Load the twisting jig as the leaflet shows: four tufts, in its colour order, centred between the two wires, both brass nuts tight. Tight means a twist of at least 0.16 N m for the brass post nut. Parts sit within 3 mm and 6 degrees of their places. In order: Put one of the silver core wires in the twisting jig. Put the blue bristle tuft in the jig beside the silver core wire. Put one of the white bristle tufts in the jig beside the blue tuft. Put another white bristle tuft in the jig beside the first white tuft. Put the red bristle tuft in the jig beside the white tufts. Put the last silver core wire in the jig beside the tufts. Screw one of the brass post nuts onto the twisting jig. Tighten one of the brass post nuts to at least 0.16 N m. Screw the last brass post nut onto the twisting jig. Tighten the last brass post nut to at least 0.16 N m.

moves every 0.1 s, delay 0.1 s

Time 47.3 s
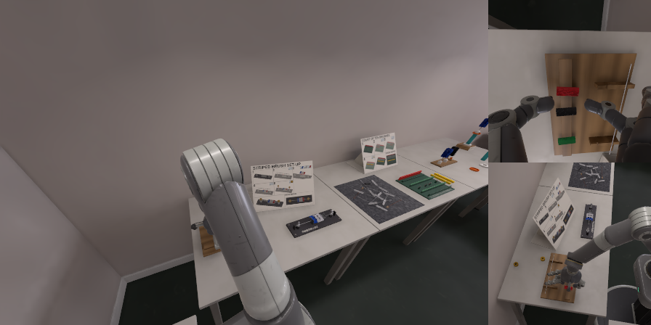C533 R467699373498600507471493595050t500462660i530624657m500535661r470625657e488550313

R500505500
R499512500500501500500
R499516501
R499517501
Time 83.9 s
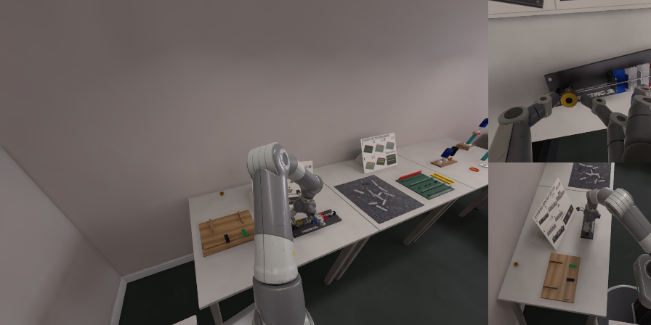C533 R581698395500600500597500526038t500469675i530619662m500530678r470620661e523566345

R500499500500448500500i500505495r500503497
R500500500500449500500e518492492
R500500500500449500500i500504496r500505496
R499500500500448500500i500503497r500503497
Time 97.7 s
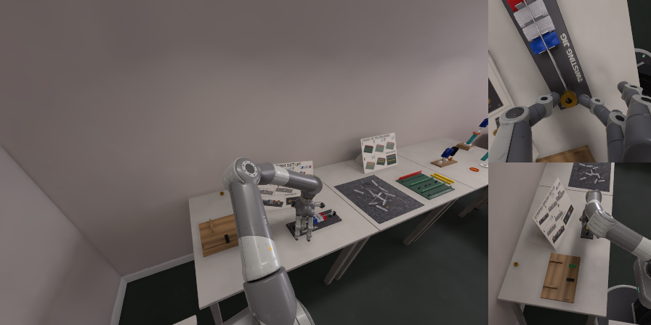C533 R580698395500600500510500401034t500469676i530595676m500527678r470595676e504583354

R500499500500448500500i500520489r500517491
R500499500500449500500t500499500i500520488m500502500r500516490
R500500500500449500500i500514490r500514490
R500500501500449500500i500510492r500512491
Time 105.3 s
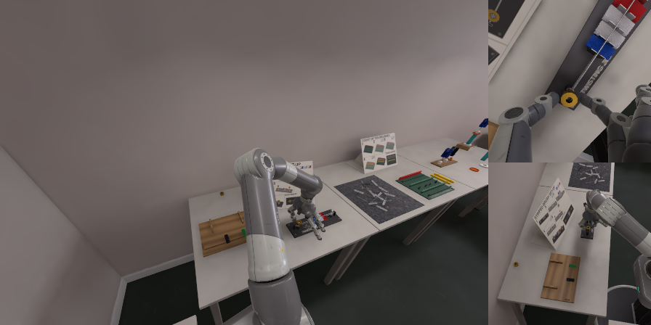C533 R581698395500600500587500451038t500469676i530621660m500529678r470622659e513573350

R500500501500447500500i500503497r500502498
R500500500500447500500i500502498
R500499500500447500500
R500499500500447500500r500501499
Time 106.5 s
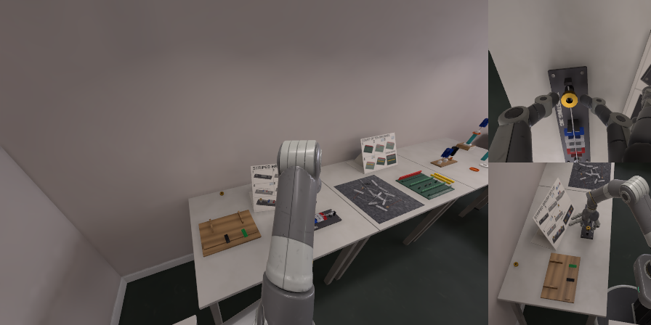C533 R580698396500600500461500592038t500468676i530624657m500529678r470625657e541560337

R500500499500447500500
R500500500500447500500
R500500500500447500500
R500500500500447500500
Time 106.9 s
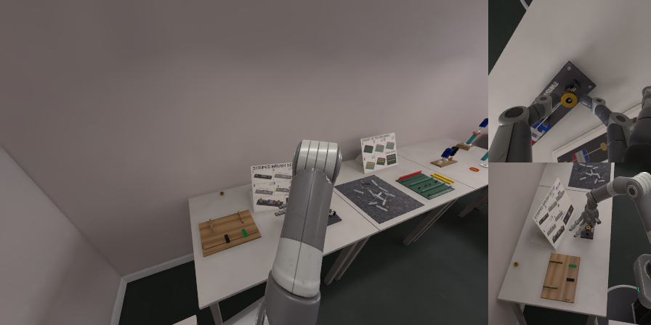C533 R580698396500600500406500533038t500468676i530624657m500529678r470625657e550559333

R500500499500447500500
R500500500500451500500
R500500500500470500500
hold
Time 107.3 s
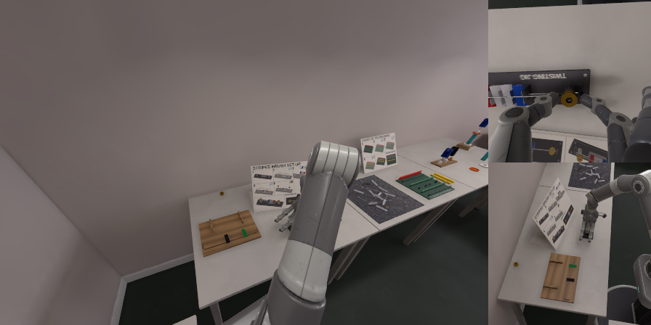C533 R580698395500600500406500467038t500468676i530624657m500529678r470625657e556559330

hold
hold
Rt500504500m500495500
R499499500t500512500m500487500
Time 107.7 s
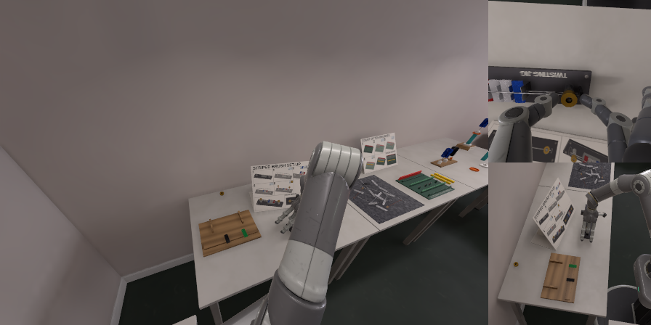C533 R580698395500600500406500466037t500469676i530624657m500529678r470625657e556559330

R499499500500501500500t500512500
Rt500502499m500496498r500500501
R499501499500501500500t500509496i500495504m500485493r500495504
Rt500518492i500493506m500472486r500493506
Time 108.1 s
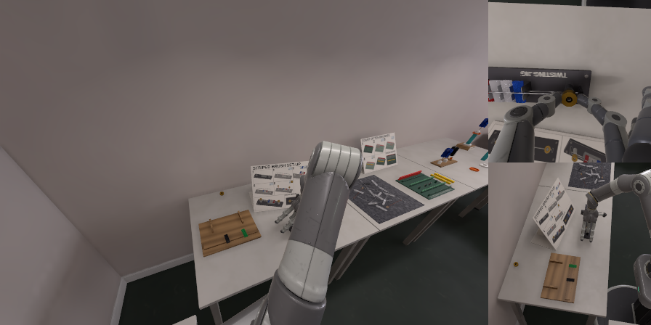C533 R580698395500600500405500468025t500474676i530623658m500522678r470624658e556558330

R499500500500502500500t500523490i500492506m500468484r500490508
R500499500500507500500i500492506r500494505
R499499500500526500500t500523490i500492506m500467484r500496503e489499506
R499499500500545500500t500523491i500492505r500498501
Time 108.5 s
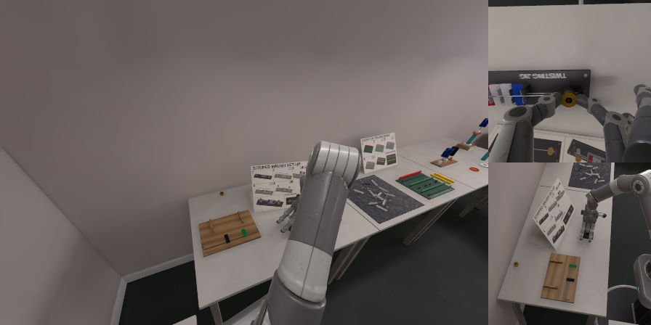C533 R580699395500600500401500486022t500475675i530613666m500521677r470611668e554559331

R499499500500553500500i500492505r500498502
R499499500500554500500i500492505r500497502
R499499500500554500500i500492505r500497502
R499499500500554500500i500492504r500499501
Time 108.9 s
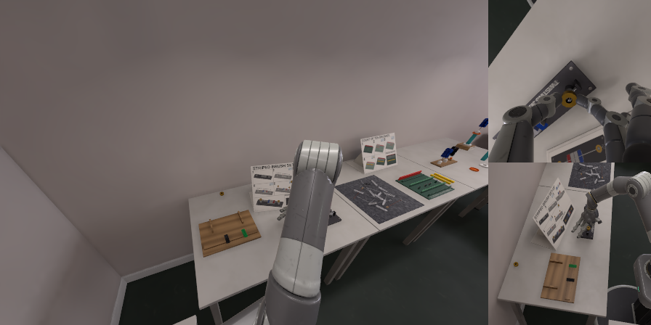C533 R580699396500600500422500563022t500475675i530604672m500521677r470606671e546559335

R499499499500554500500i500491504
R499499499500554500500e478504509
R499499499500554500500
R499499499500554500500
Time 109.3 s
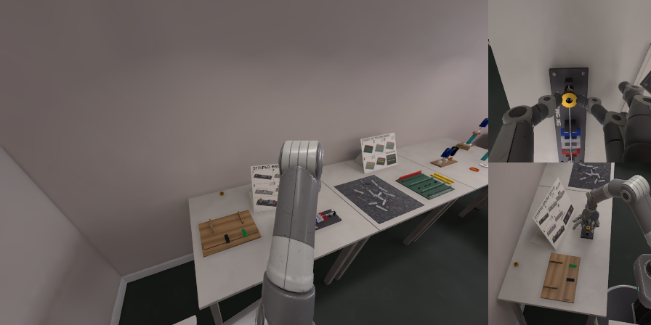C533 R580699396500600500494500600022t500475675i530595675m500521677r470608670e537561339

R499499500500554500500
R499499500500554500500
R499499499500554500500
R499499499500554500500
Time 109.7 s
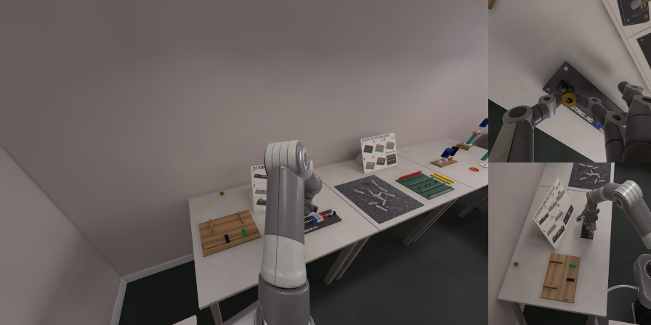C533 R581699396500600500562500579022t500475675i530595676m500521677r470608670e531563342

R499499500500554500500
R499499500500553500500e475513511
R499499500500554500500
R499499500500552500500
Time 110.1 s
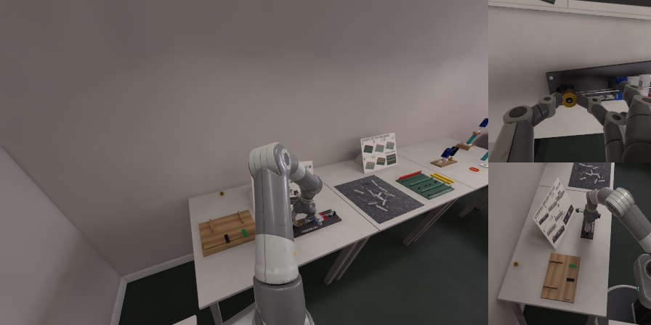C533 R581699395500600500600500508022t500476675i530595676m500521677r470608670e521568346

R499499500500543500500
R499499500500533500500
R499499500500528500500
R499499500500526500500
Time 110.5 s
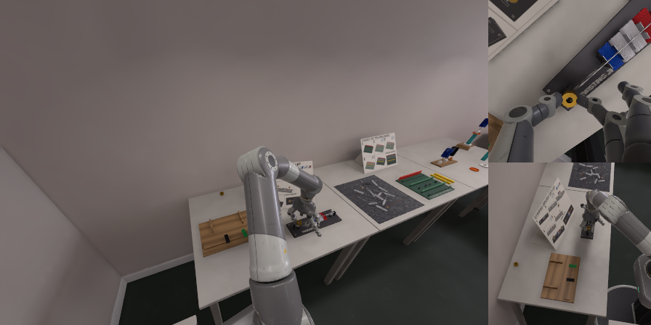C533 R580699395500600500586500449022t500476675i530595676m500521677r470608670e513573350

R499499500500525500500
R499499500501523500500
R499499499501522500500
R501500500500496500500
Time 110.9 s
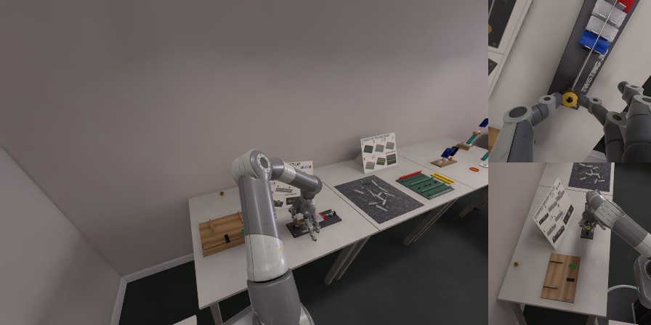C533 R580699395500600500559500419022t500476675i530595676m500522677r470608670e508577352

R503500502
hold
hold
hold
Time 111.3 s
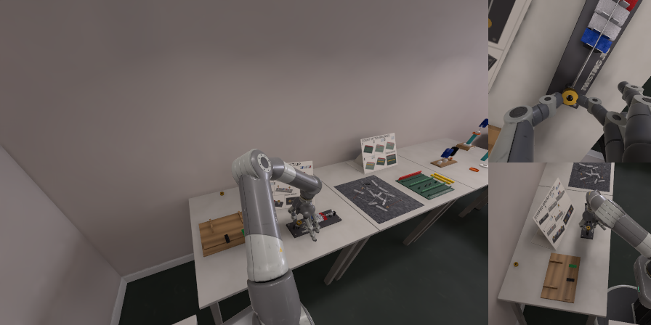C533 R580699395500600499568500426021t500477675i530595676m500521677r470608670e509576352

R501500500500500500500
hold
R501500501
hold
R500500500500500500500
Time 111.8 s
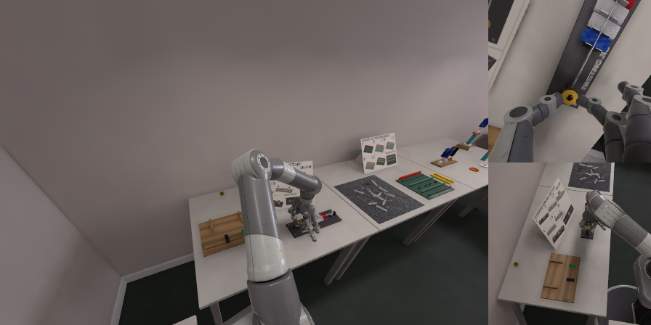C533 R579699395500600499567499426021t500477675i530595676m500521677r470608670e509577351

hold
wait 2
Rt500518492m500470486r500499500
Rt500508497m500486495r500499500
Rt500499500m500500501r500501500
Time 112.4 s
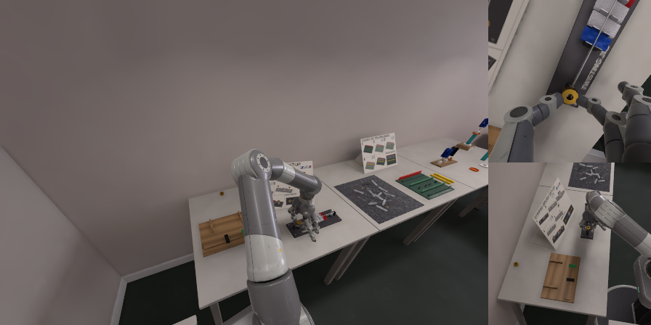C533 R579699394500600499566499425020t500477675i530595676m500521677r470607671e509577351

Rt500498500m500501500r500501500
Rt500497500m500502500
Rt500497500m500503499
Rt500491500i500511495m500509500r500506496
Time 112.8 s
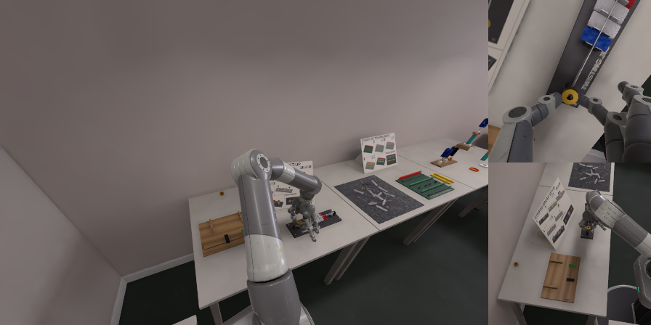C533 R579699394500600499567499426026t500474675i530595676m500524678r470608670e509576351

Ri500516491m500510500r500511492
Rt500494501i500520488m500507501
Ri500518488m500502500r500505496
Ri500513490r500505496
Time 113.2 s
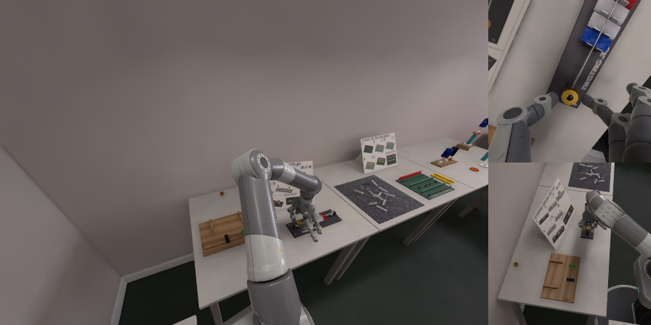C533 R579699395500600499567499426043t500467676i530613666m500533678r470617664e509576351

R501492501500496500500t500499500i500508494r500505496
R502480502500493500500
R494475500500483500500r500505495
R480476497499471500500r500504496
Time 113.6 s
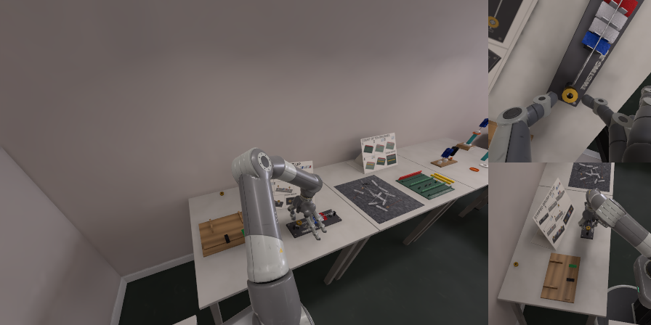C533 R580693395500600499573499432044t500466676i530625657m500532678r470621660e509571348

R467482494498461500500r500504496
R457489493497455500500i500500499r500503497
R453495492497452500500
R451498492497452499500i500502498
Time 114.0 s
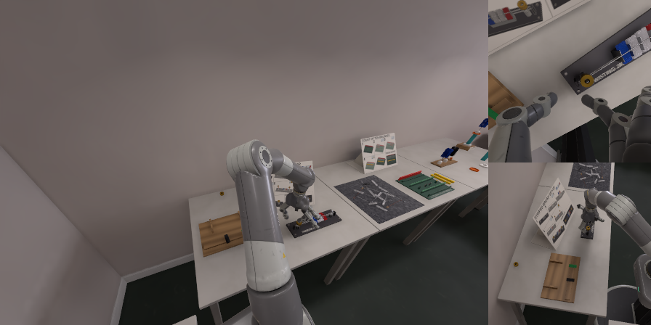C533 R564687392501600497599498488044t500465676i530622659m500532678r470620661e505559336

R451499493497452499500i500505496r500503497
R451500496497452498500r500503497
R452501500497453498500i500502498r500503497
R451501504498453498500r500503497
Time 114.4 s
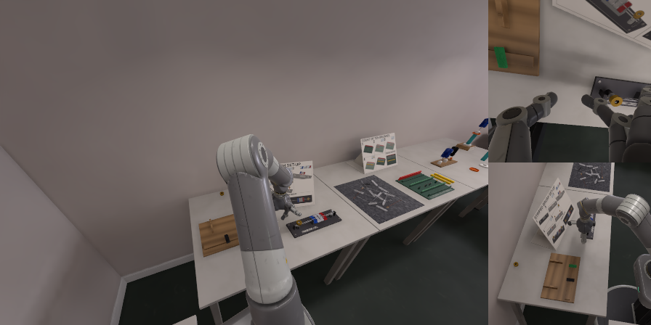C533 R542686390507600496580496559044t500465676i530625657m500532678r470618663e501553326

R452500508499453498500
R453499511499453498500
R454500514499453498500
R454500517500452497500r500506495
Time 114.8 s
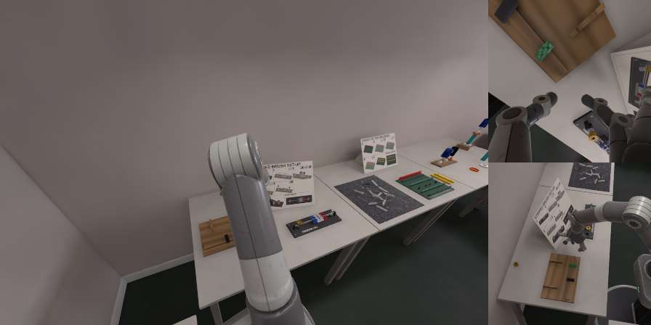C533 R521686394512599502519496598044t500465676i530624657m500532678r470616665e498550322

R456500520501452498500
R458500522501453498500
R461500525502453498500r500505496
R461500527502452499500r500505496e504505510
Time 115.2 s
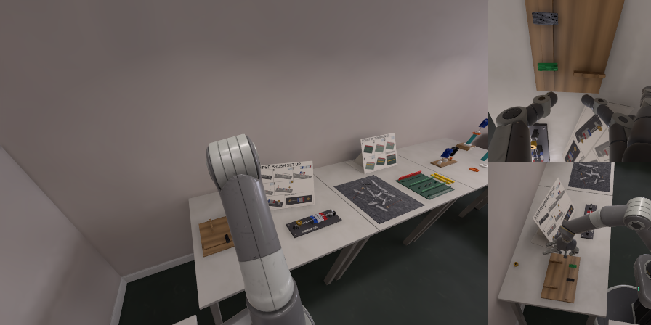C533 R502687403511599511447496585044t500465676i530624657m500532678r470618663e498552323

R463500530502452500500r500505496e507508514
R466500533502453500500r500504496e513510519
R469500535503453500500
R472500537503453501500r500503497
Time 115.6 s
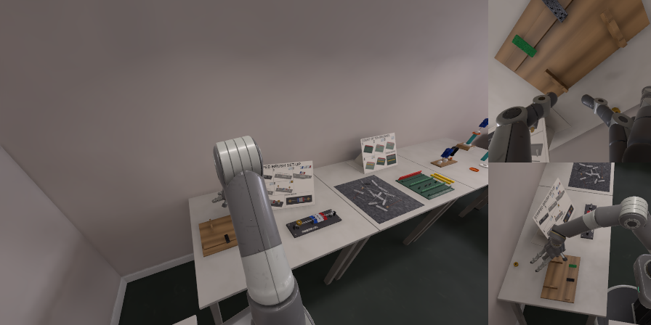C533 R487686415503598518407496535044t500465676i530624657m500532678r470623659e500555328

R477500536502457502500
R482500534502462502500r500505496
R488500529502469502500
R491500524501476502500r500502498
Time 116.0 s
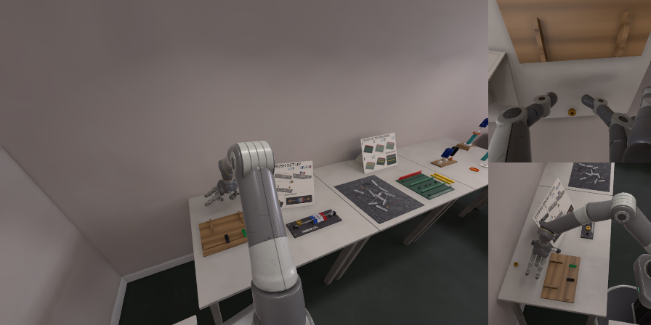C533 R475686432488598518407496464044t500465676i530624657m500532678r470624658e511565343

R490501529501486502500
R487502539501494501500
R485506543
R486511542
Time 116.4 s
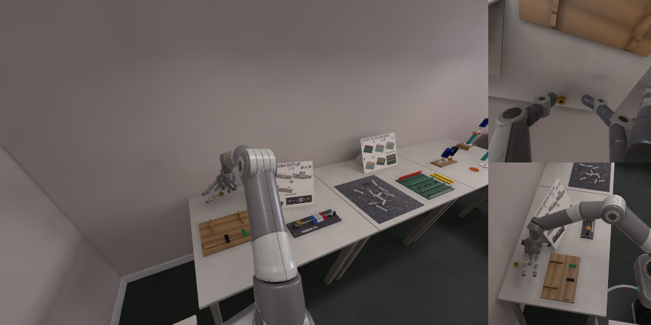C533 R470687444484597516416495447044t500465676i530624657m500532678r470625657e512574351

R488516537
R490525529
R494528519
R497521509
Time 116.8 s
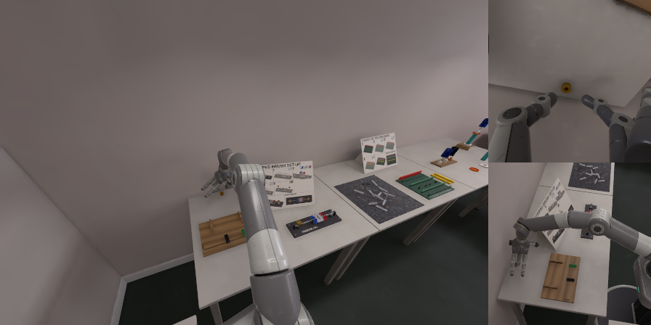C533 R464696461484598515416494446044t500465676i530624657m500532678r470625657e505600362

R499510503
hold
hold
R501500500
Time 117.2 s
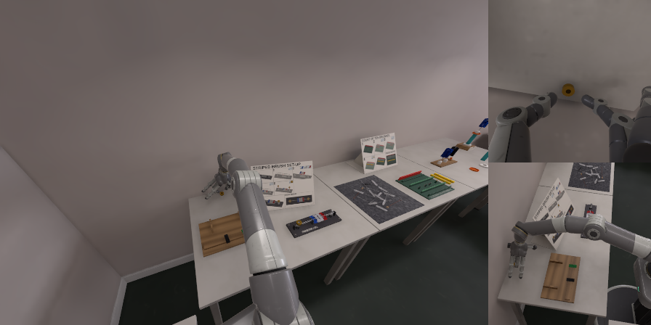C533 R464700462484597516416495447044t500465676i530624657m500532678r470625657e505602362

hold
hold
R499500501
R499500502
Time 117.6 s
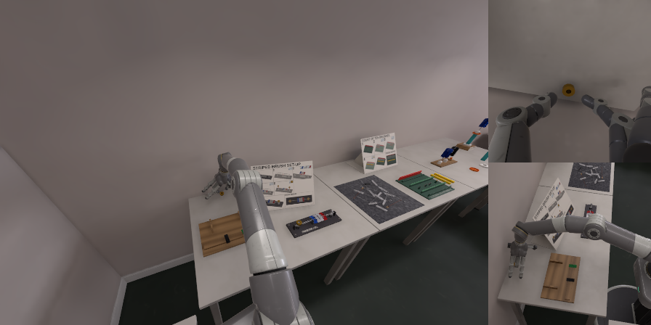C533 R464700462484597516416495447044t500465676i530624657m500532678r470625657e505602362

hold
hold
hold
R498505502499502500500
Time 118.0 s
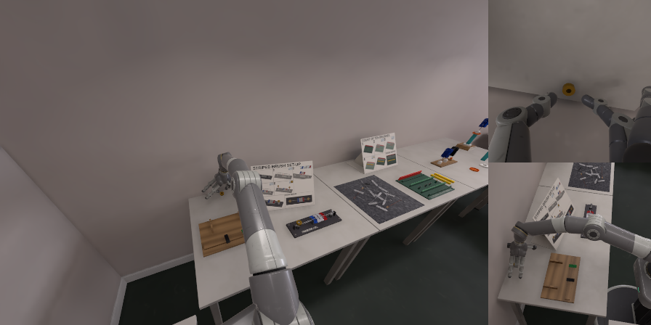C533 R464700463484597516416495447044t500465676i530624657m500532678r470625657e505602362

R496512504499503500500
R496518505500504500500
R497518505500504501500
R498516502
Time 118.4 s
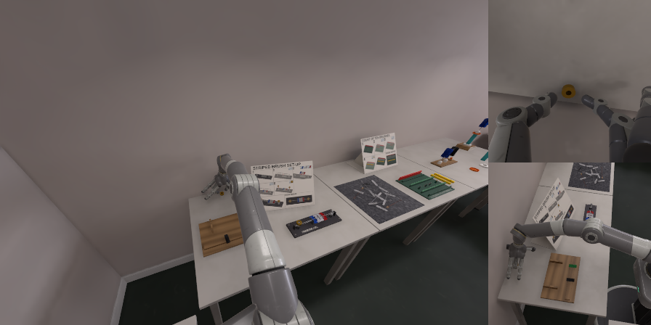C533 R463705464485598516413494450044t500465676i530624657m500532678r470625657e503608363

R499514501
R499508500
hold
hold
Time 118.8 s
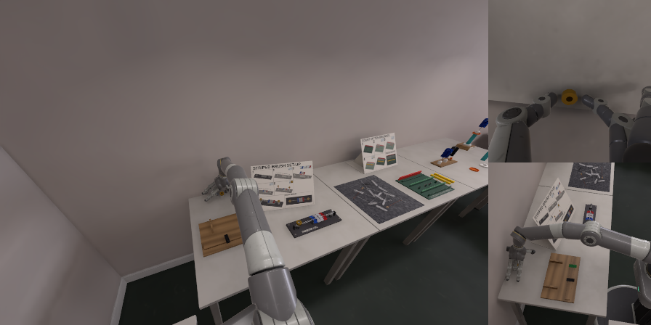C533 R462710465484597516413494452043t500466675i530624657m500532678r470625657e502613365

Rt500508500m500492500
Rt500501500m500499500
Rt500505499i500498502m500494498r500497503
Rt500509498i500493506m500487496r500493506
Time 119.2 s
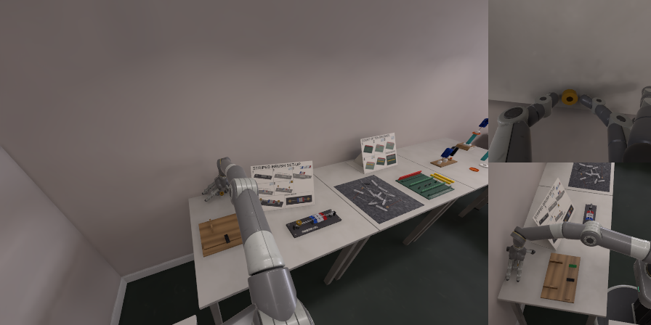C533 R462710465484597516413494452037t500469675i530624657m500529678r470625657e502613364

Rt500512497m500483495r500493506
Ri500492506r500492506
Rt500510498i500492506m500488497r500492506
Ri500492506r500492506
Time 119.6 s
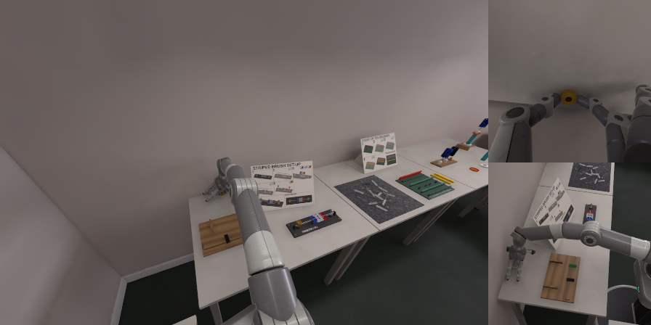C533 R462710465484597516413494452026t500473675i530616664m500522676r470616664e502613364

Ri500492505r500492505
Rt500510497i500492505m500487496r500492505
Ri500493504m500486496r500492505
Ri500493504r500492504
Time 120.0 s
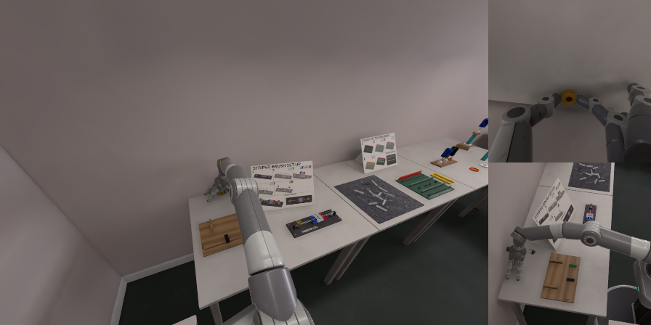C533 R462710465484597516413494452026t500473675i530606671m500522676r470606671e502613364

hold
R499497499i500495502r500496502
R499488499r500495502
R502475497500501500500i500496501
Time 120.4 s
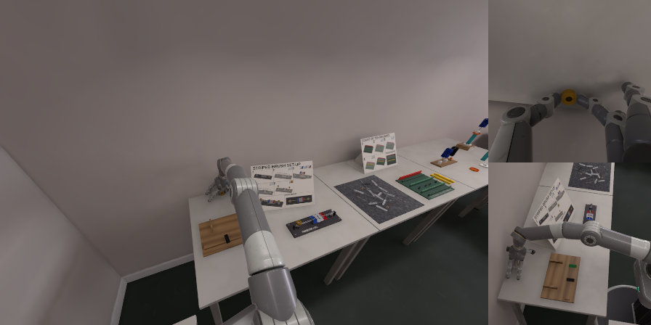C533 R462709465484597516413493452026t500473675i530599675m500522677r470599675e503611364

R505462492500502500500i500496502
R510461484500503500500
R517468475500503500500
R522477467499503500500
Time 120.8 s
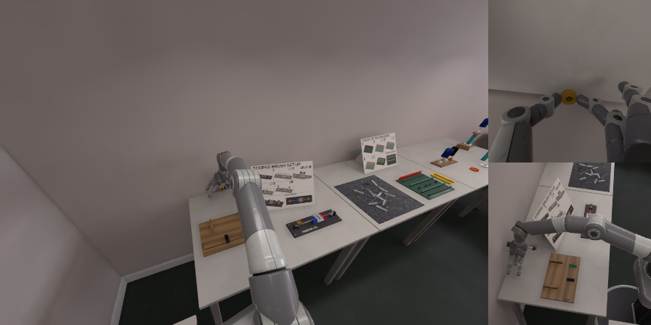C533 R464696461484597517411494454025t500473675i530595676m500522677r470595676e505597361

R524485462499503500500
R527493459499503499500
R528498457499503499500e513461475
R530499457499504500500e513465474
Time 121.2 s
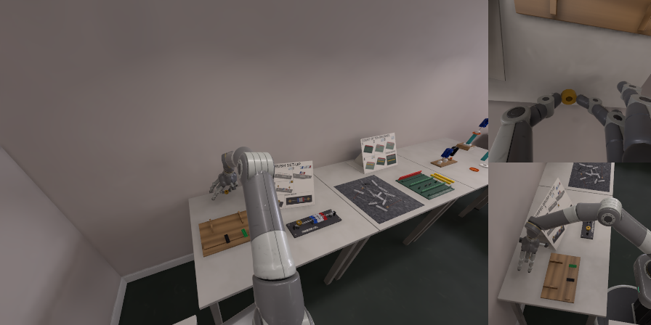C533 R476689443486597518409494459025t500473675i530594677m500522677r470595676e514570348

R533500458499504500500
R537500461499503500500
R540500467499503500500
R544500473499504500500
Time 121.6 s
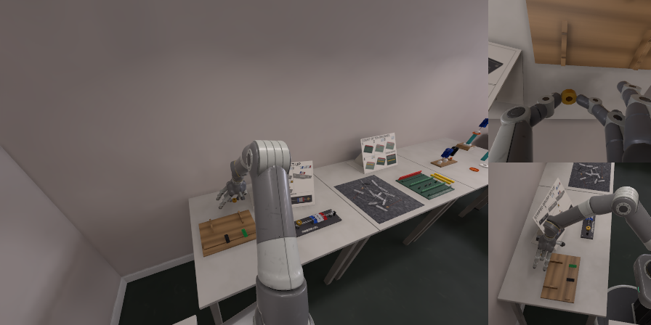C533 R492689425486597519407494464025t500473675i530594677m500522677r470595676e522558337

R548500479499503499500
R550499485499503499500
R551499492499503500500
R552500497499504500500
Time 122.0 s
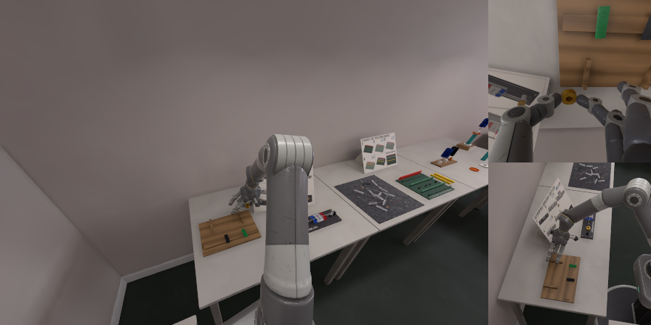C533 R510689418488597520405494469025t500473675i530594677m500522677r470595676e530554332

R553501501499504500500
R553500505500503500500
R552499508500503499500
R552499510500504499500
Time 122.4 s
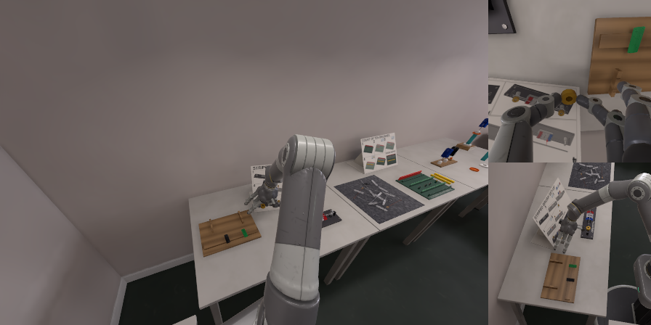C533 R534689418488597520404494473025t500473675i530594677m500522677r470595676e541555331

R551500511500504500500
R552500511500504500500
R552499511500504500500e518511505
R552499509500504499500
